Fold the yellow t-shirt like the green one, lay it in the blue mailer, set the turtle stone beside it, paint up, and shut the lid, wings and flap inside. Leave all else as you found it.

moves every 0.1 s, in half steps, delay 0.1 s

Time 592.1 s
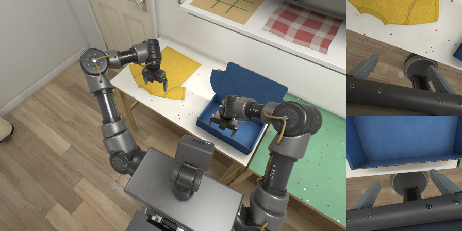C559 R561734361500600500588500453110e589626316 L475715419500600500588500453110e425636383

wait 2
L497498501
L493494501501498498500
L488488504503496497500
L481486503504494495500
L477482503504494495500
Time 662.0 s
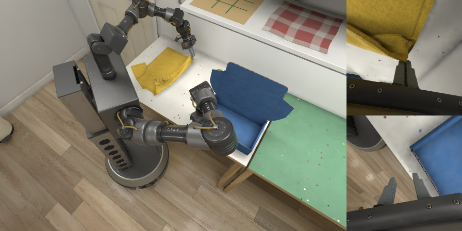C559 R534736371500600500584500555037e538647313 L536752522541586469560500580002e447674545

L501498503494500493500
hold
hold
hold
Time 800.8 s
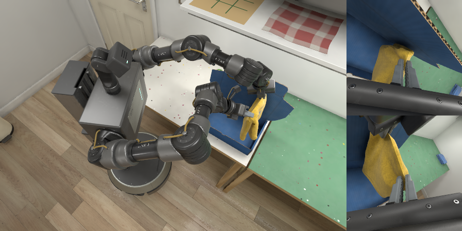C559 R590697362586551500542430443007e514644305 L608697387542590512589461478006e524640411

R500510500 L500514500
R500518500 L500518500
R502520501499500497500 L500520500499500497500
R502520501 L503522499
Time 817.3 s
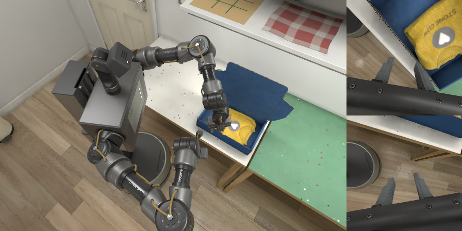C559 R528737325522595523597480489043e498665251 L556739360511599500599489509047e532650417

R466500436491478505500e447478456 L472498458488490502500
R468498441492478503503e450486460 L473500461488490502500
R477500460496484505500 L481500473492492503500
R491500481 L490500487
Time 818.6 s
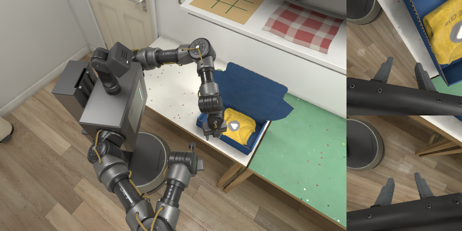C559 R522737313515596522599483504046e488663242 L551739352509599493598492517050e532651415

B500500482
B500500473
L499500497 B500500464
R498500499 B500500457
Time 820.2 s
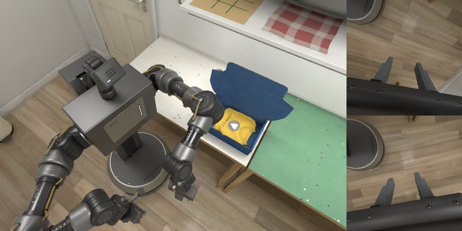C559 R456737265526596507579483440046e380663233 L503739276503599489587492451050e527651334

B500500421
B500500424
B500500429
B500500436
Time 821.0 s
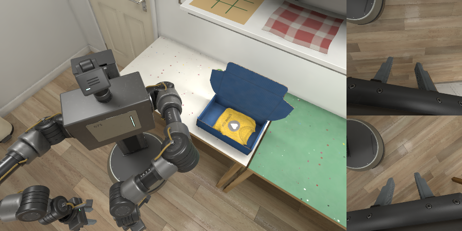C559 R405737262526596496547483413046e327663261 L453739252498599489558492419050e501651297

L504500502 B500500470
B500500477
B500500486
R504500500 L502500501
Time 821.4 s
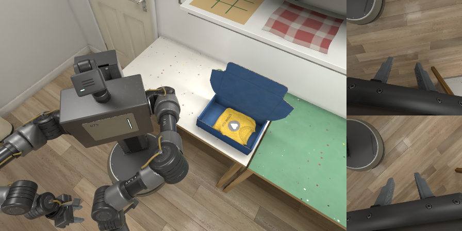C559 R397737263526596494541483410046e319663268 L444739250497599489552492415050e495651291

B503500505
B509500515
R501500498 L503500497 B515500526
R503502497 B521501536
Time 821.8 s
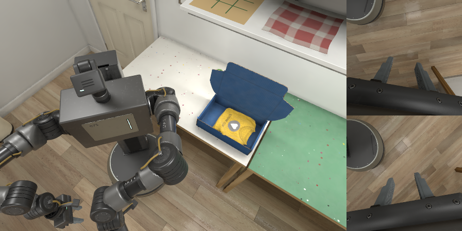C559 R401737261526596494543483411046e324663261 L448738249498599488555491417050e500651291

R503500497 L505502498 B527501546
B532501553
R503500499 B537502561
B541503569
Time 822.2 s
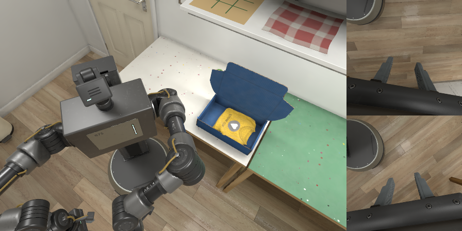C559 R426737245527596499557483420046e348663234 L475739241500599488568492427050e517651291

R504500500 L504500500 B544503574
B546503575
R504500502498498499500 B548503578
B548503579
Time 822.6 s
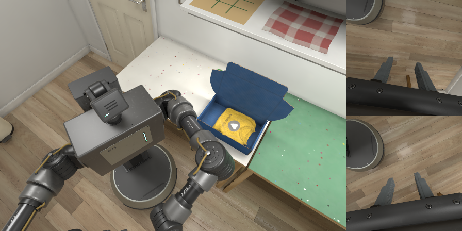C559 R464737230526596505574483435046e391663202 L512739238502599489583492444050e542651297

B548504580
B546504577
B545503573
B542503567
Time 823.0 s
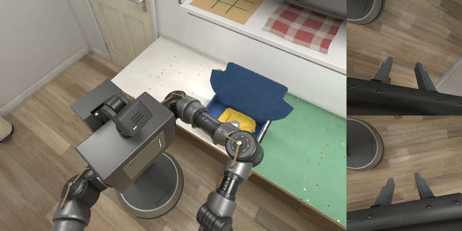C559 R505737225525596511588483455046e440663181 L550739244504599489593492465050e565651308

R496498500 B538503563
B534502556
B529502545
L496498500 B524501538
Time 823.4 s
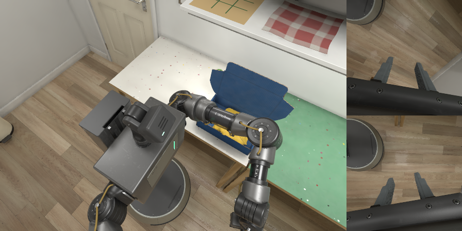C559 R533737227523596514593483469046e479663172 L574739253506599490598492480050e580651320

R496498500500502500500 L496498498 B517501528
B511501518
B505501509
R496498500 L496498498 B501501507
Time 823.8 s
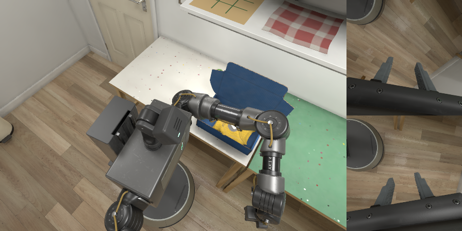C559 R546737229521596516595483475046e493663171 L585739258507599491599492488050e585651323

B499501513
B499501523
R504500502 L502500505 B500501533
B500501543
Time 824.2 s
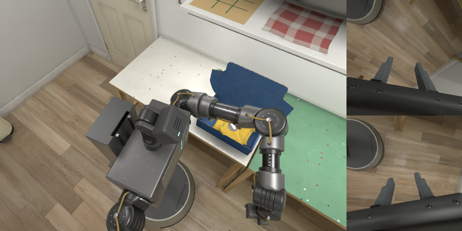C559 R549737233521596517596483480046e502663173 L587738263508599491599492492050e584651330

R503500503 B500501550
B500501557
L499500502 B500501563
L501500503 B499501569
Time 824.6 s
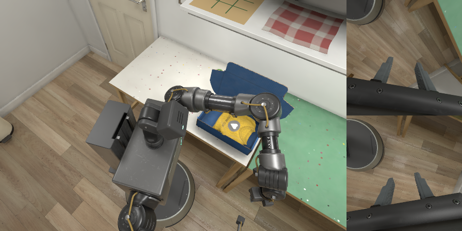C559 R563737246518596520598483495046e526663180 L595738282509599492599492508050e582651350

R501500503 B499501575
B500501578
B500501580
B499501581
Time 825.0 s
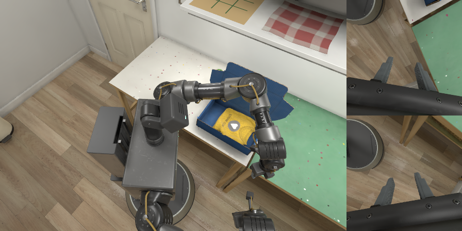C559 R579737273512596524596483520046e558663197 L602739316510599495594492533050e572651375

R500500500500498500500 B499501581
B499501579
B499501578
B499501575
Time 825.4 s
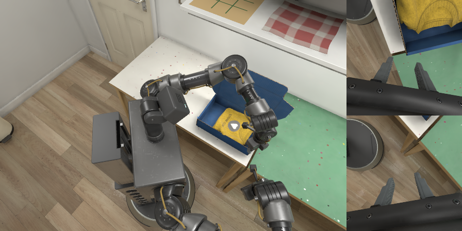C559 R587737297507596526590483541046e585663222 L600739344511599497585492552050e557651398

B500501570
B500501563
B499501557
B499501548
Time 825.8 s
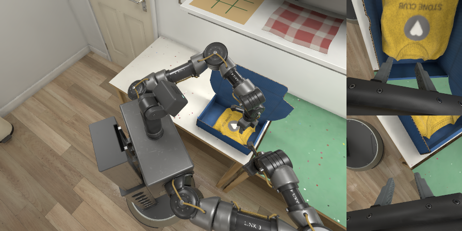C559 R590737322501596527579483558046e603663246 L593739370512599499572492568050e541651413

R499498497 B499501541
L501500498 B499501532
R501500498500502500500 B499501523
R500500496 B499501514
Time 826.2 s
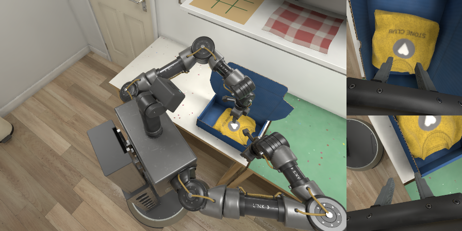C559 R589737336498596527572483567046e609663260 L586739384512599501564492577050e531651420

L502500496
hold
hold
hold
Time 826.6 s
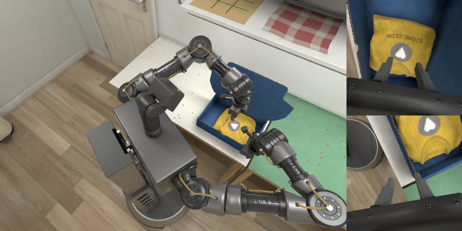C559 R589737336498596527572483568046e610663261 L586739385512599501563492577050e530652420

hold
B500500500
R500498500e498502499 L500498500e498502499
R500498500e496504498 L500498500e496504498
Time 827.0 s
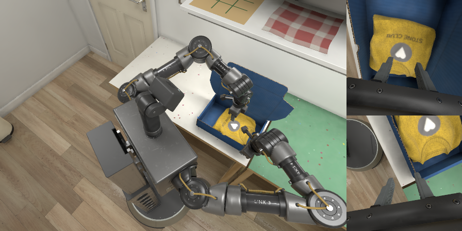C559 R589737336498596527572483568046e610663261 L586739385512599501563492577050e530652420

Re495508496 Le493508497
Re493510495 Le491510496
Re492512494 Le492514494
Re492514494 Le490514494
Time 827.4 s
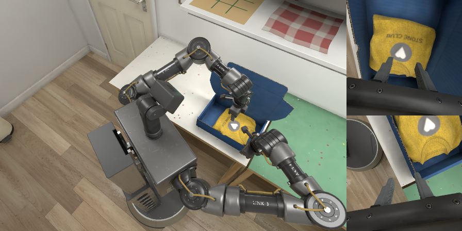C559 R589737336498596527572483568046e608665260 L586739385512599501563492577050e528654419

Re489516495 Le490516494
Re489516495 Le488516493
Re491516496 Le490516492
Re493514497 Le492514492
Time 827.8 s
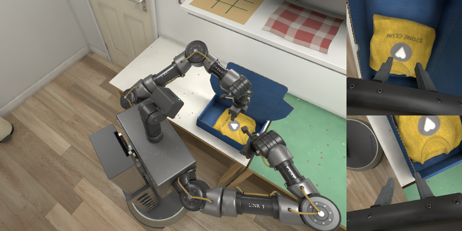C559 R589737336498596527572483568046e606668259 L586738385512599501563492577050e526657418

R500502500e494512498 Le494512493
Re494510498 L500502500e495510496
hold
hold
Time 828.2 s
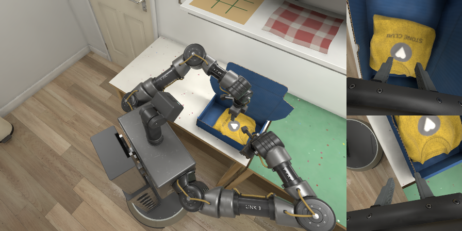C559 R589737336498596527572483568046e605670258 L586739385512599501563492577050e525659417

hold
hold
hold
L497500501
R496502505496498498500 L485502505496500498500
